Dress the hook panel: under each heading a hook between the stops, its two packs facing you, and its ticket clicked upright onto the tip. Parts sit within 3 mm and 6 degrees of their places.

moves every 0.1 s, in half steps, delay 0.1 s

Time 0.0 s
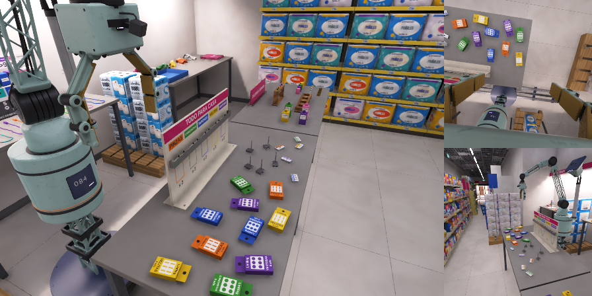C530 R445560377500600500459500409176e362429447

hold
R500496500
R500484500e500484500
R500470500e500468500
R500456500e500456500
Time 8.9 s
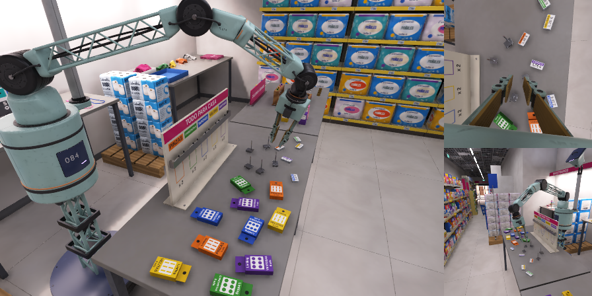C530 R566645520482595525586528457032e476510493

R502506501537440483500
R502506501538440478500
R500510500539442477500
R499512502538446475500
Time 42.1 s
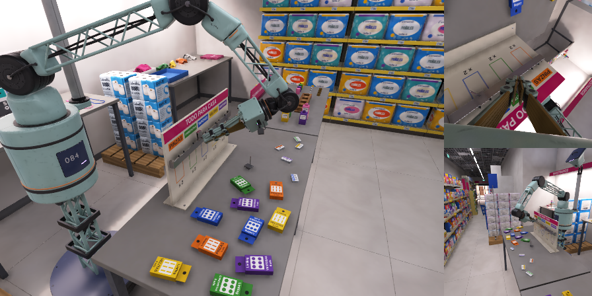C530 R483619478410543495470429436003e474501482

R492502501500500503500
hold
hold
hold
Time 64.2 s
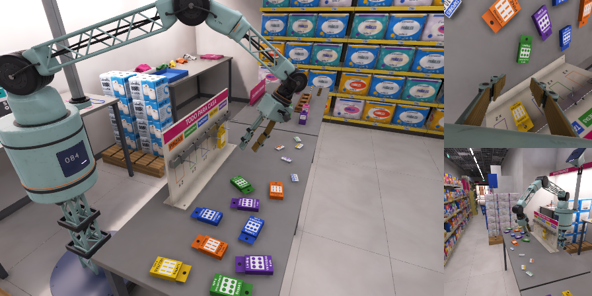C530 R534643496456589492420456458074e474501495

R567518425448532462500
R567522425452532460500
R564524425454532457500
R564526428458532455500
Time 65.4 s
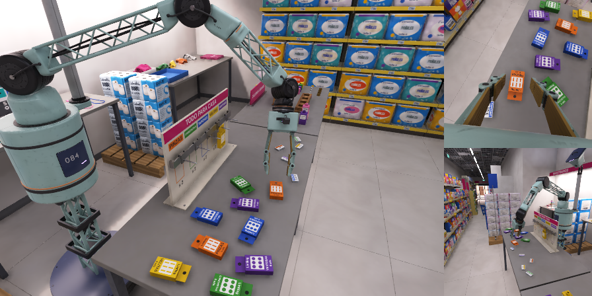C530 R557654469492589454401500517074e474503499

R500518500
R502540501498500499500
R501564498
R500574500
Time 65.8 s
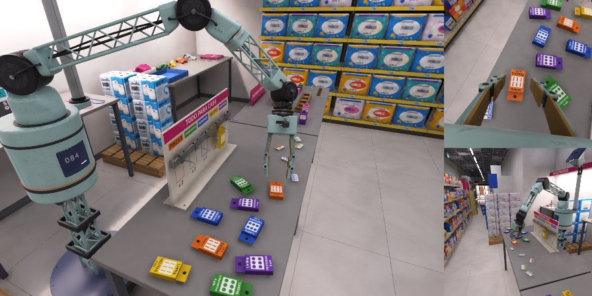C530 R557661469492588454401500517074e476509499

R501568498
R502552501
R500530500
R500516500
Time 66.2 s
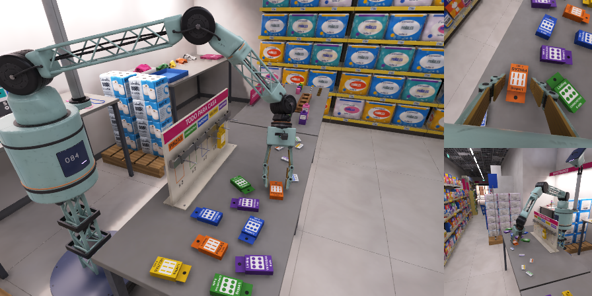C530 R557672469492588453402500517074e478517499

R500506500
hold
hold
R500500500500500500479
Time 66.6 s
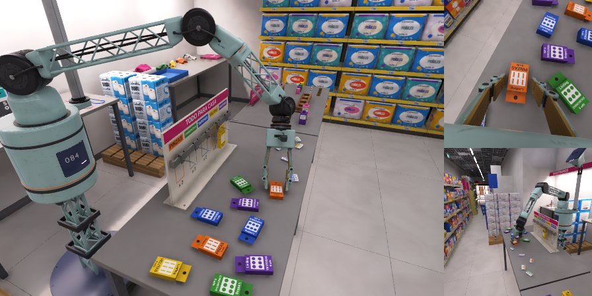C530 R557674469492588454401500517074e478518500

hold
hold
hold
hold
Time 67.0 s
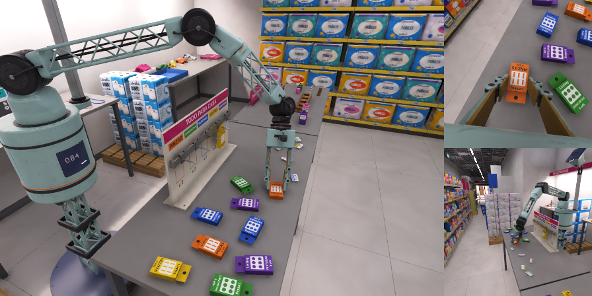C530 R557674469492588453401500517054e478518500

hold
R500498500
R500492500
R497480500500498503500
R482458497507492515500
R466442493516484529500
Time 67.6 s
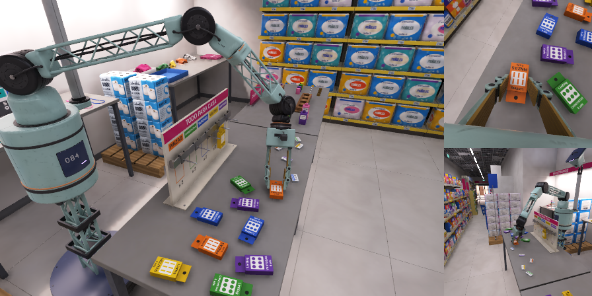C530 R557671469491588454401499516054e477515499

R449440482526478539500
R436448473532474545500
R426456469536472549500
R422462468539472548500
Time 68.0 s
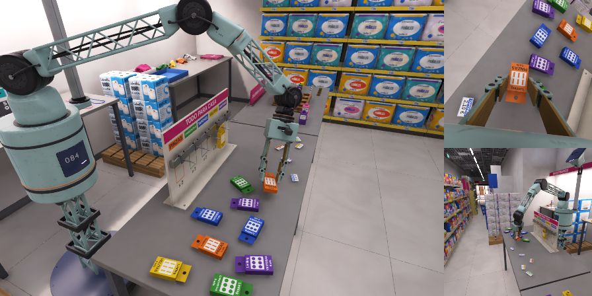C530 R548660466477591465403475499054e476508491

R419468466542472545500
R416470466546474543500
R414474465549474541500
R414476465551474539500
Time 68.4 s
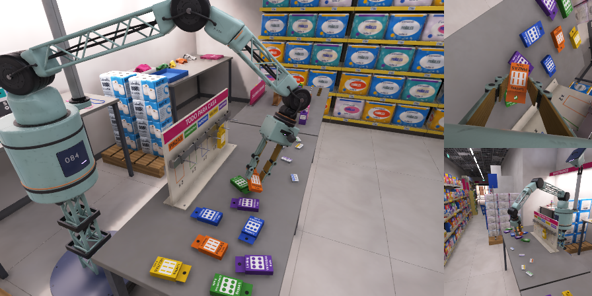C530 R531653460456588483418453468054e475505477

R411478465555476537500
R413480467557478534500
R411480465559478531500
R411480470559480528500
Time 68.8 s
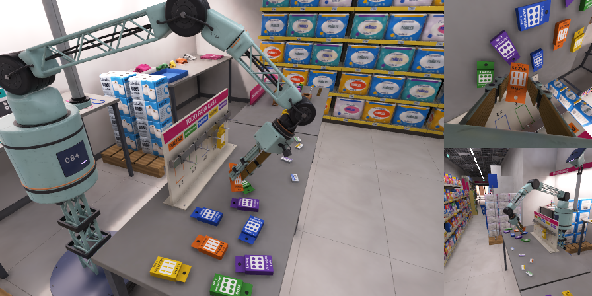C530 R513648452438578505438455436054e475508461

R408482473560482526500
R409486476562484523500
R416488486559488521500
R427490494551492515500
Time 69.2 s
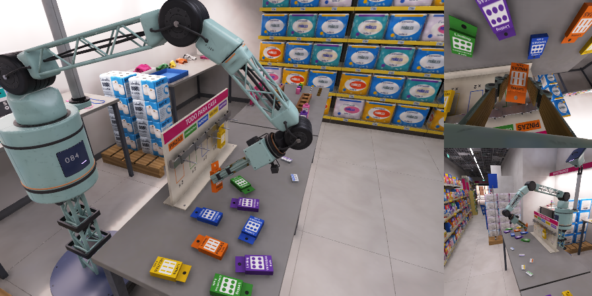C530 R495644447425561524455479413054e473513446

R450494501533496512500
R470498503517498507500
R488500503
hold
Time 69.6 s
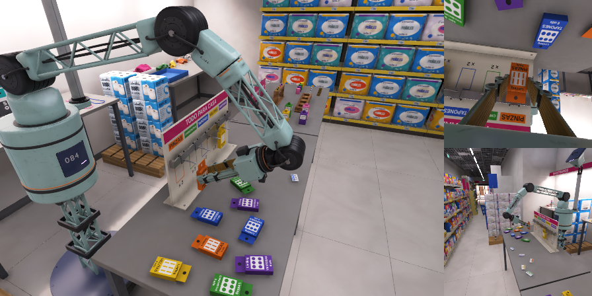C530 R484643446420548536459500409054e472517439

hold
hold
R492500504502500501500
R484500508
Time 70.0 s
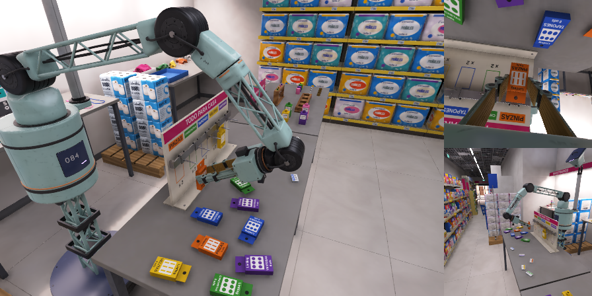C530 R483643447420547536459500409054e472517439

R477498511
R475498511
R468498514
R461498516
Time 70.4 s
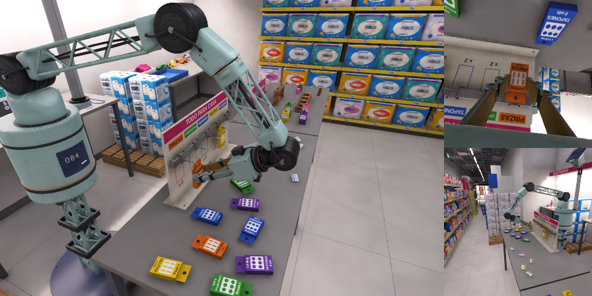C530 R479642449419547536459500409054e472514440

R460496518
R465498517
R477502511
R488502506
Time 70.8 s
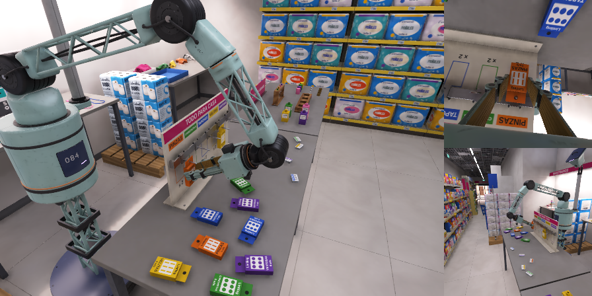C530 R471642452419547536459500409054e471508441

R496502502
hold
hold
hold
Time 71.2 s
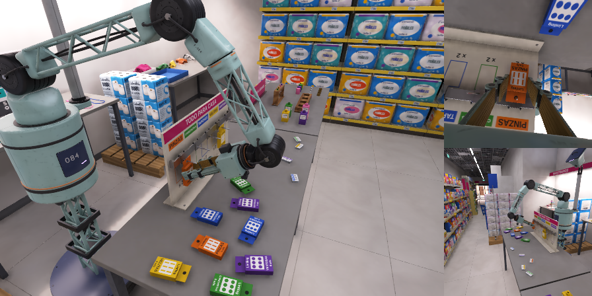C530 R469643453419547536459500409054e470507441

R500500500500500500519
hold
hold
hold
hold
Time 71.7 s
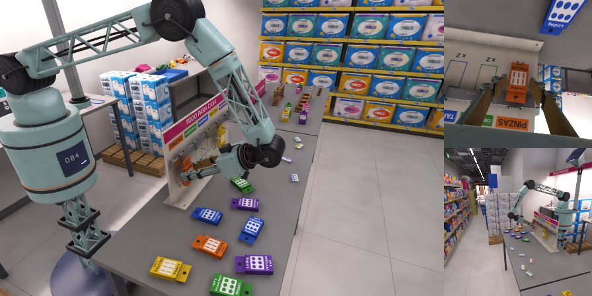C530 R469643453419547536459500409074e470507441

hold
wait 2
R508496496500500497500
R519490487499502494500
R539476464497504490500
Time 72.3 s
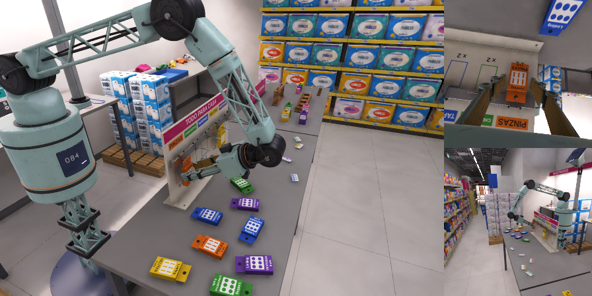C530 R471642452420549536459501409074e470506441

R556468439496508485500
R563464413494512481500
R559466395492514480500
R547474381492512480500
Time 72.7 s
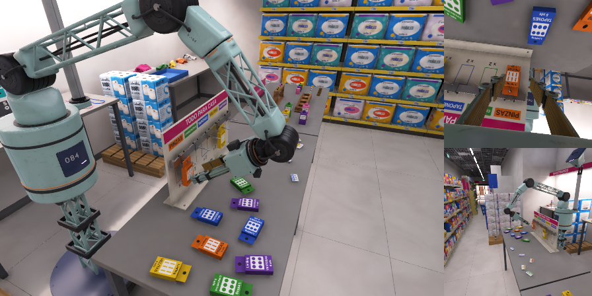C530 R483635435430559539453502412074e465500430

R533482376492510480500
R514490372490504480500
R499498368485498479500
R480510372485494479500
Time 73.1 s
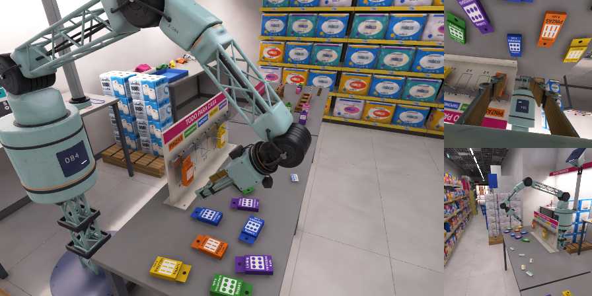C530 R487632409440571538449504414074e457496416

R462520376486490482500
R443532385487484488500
R432540396487482491500
R421552411490478493500
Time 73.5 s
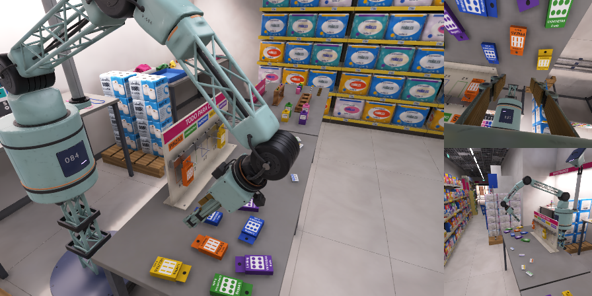C530 R478637387445578530455503411074e451492407

R413560422492476494500
R422564444492476497500
R439558465496480499500
R465542484496484499500
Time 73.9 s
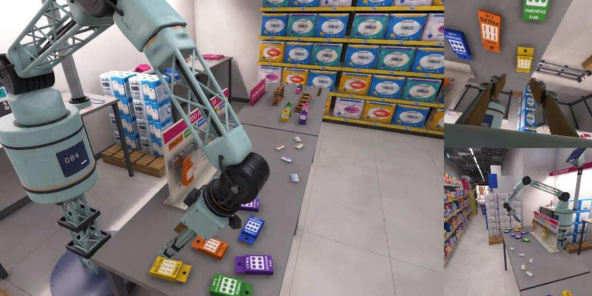C530 R462649372444581520469502405074e445491399

R483526493496488499500
R494512498
hold
hold
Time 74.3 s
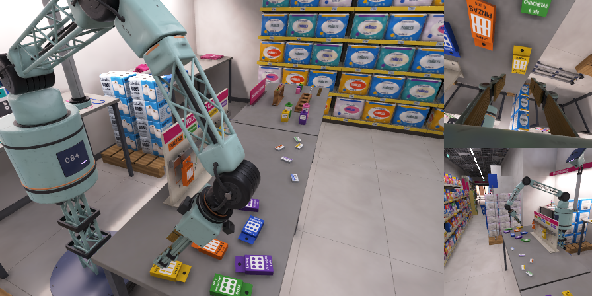C530 R459654371443581515475501403074e446493399

hold
R502518501
R503540500
R503564500
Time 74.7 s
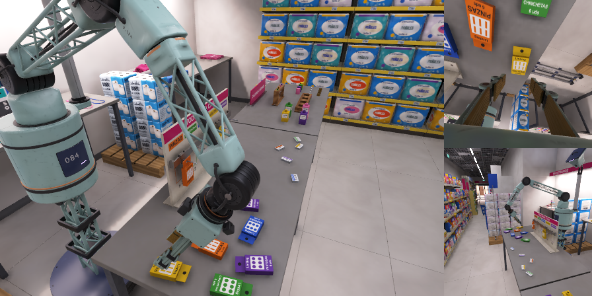C530 R459656371443581515475500403074e446494399

R503574500
R500568500
R500552500
R499532502
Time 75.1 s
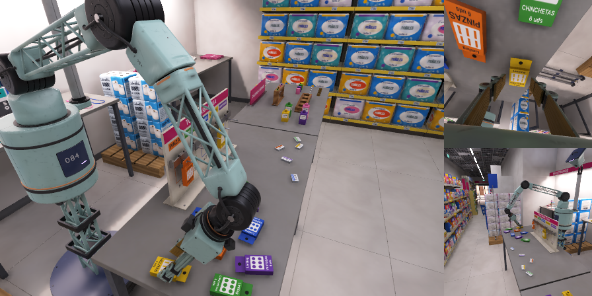C530 R460670371442580515475500403074e450506397

R499518502
hold
R500502500
hold
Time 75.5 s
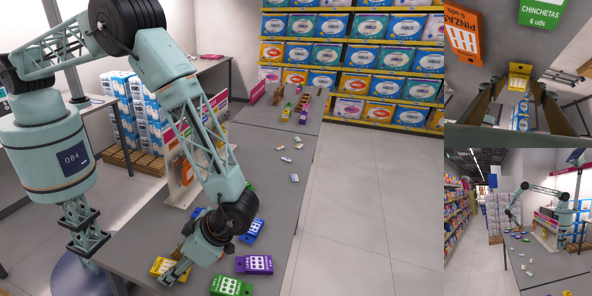C530 R459674371443581515475500403074e451509396

hold
R500500500500500500479
hold
hold
hold
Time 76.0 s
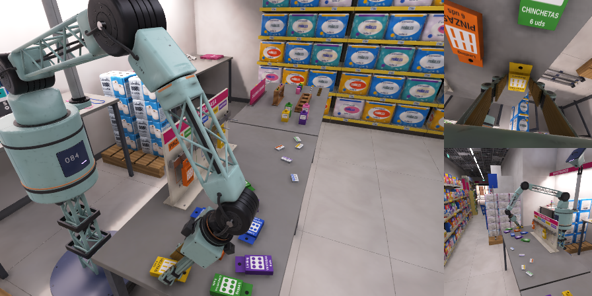C530 R459674371443581515475500403061e451509396

hold
hold
R500498500
R502490501
R504480508501498498500
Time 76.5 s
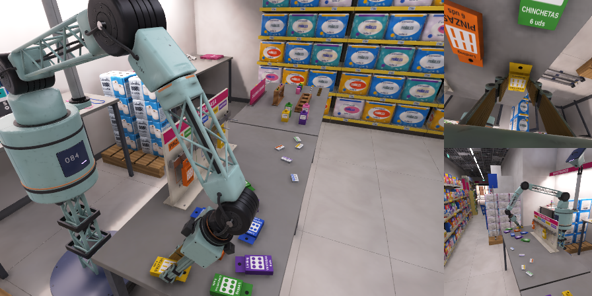C530 R459673371443581515475500403054e451509396

R515460531511486498500
R526444556524472498500
R539442580532462496500
R544446593537460497500
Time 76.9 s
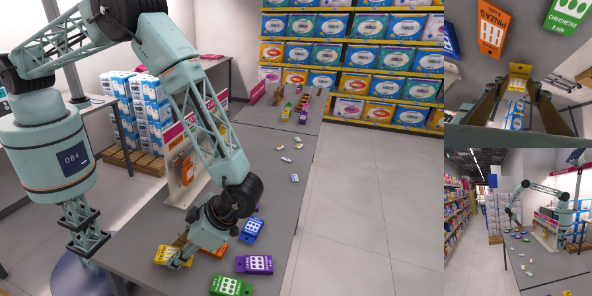C530 R463665379443580516489511401054e451503401

R545454602540458497500
R548460604541458498500
R547464606541458498500
R549468607541460495500
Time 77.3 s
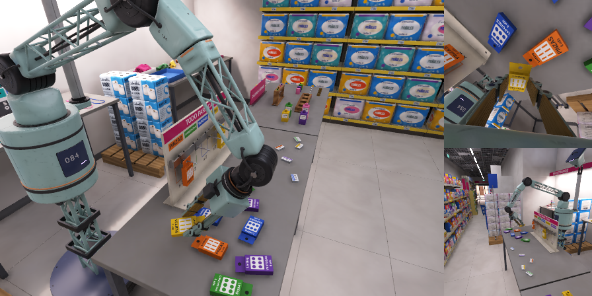C530 R473655400440578518520537409054e457497415

R547472608542460493500
R549474607542460493500
R550478608541460495500
R549480610544462494500
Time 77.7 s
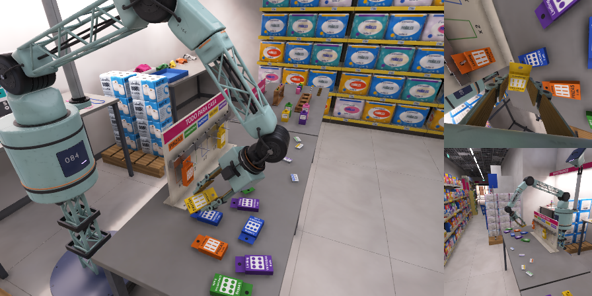C530 R483649423437575520547558434054e463496430

R548482611544462494500
R547484608543462492500
R548486611544462490500
R546488610544462490500
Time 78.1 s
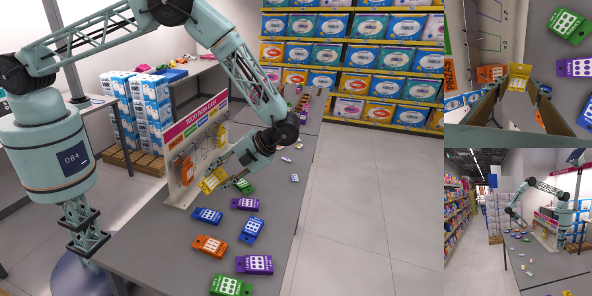C530 R493645446434572523566569470054e468499444

R547490608544462490500
R546492610544462490500
R545494609545462488500
R543496611547462487500
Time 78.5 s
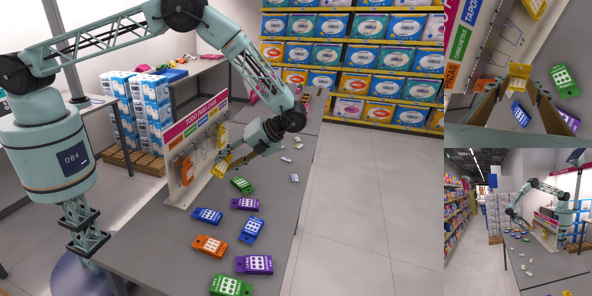C530 R503642469432569524573567513054e473503459

R542498609548464488500
R540500608548464488500
R540502608549462486500
R534502606549462486500
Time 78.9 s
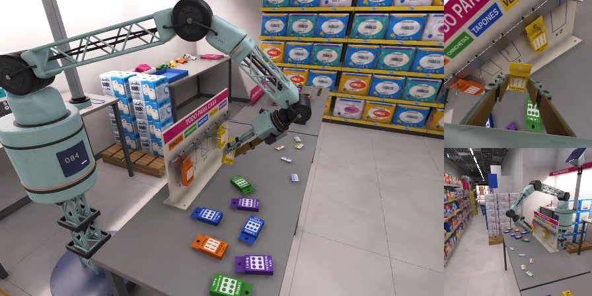C530 R512642492431567527568550554054e477511473

R531504604552464486500
R526508600554464487500
R515506588550468489500
R504506572545472493500
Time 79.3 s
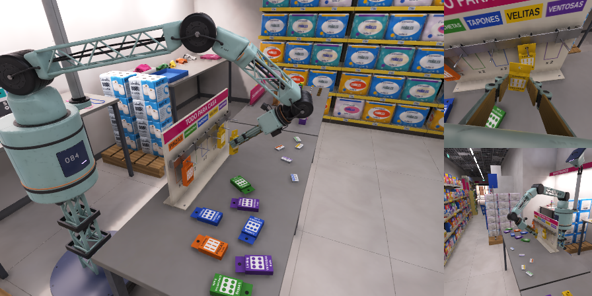C530 R518642515428563530549515586054e480524487

R496504546532482496500
R491504523518494499500
R493500507507500500500
hold
